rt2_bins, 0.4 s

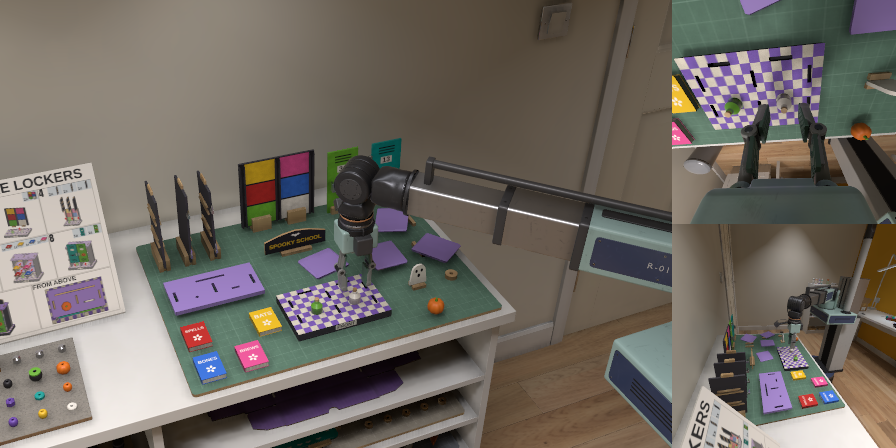R 549 507 76, 0 0 -100, -5 -100 0, 37. Base. Camera -616 1060 1095, 75 -33 -57, -39 -92 1

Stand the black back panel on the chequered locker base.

0 175 129 180 130 129 54 157 128 128 128
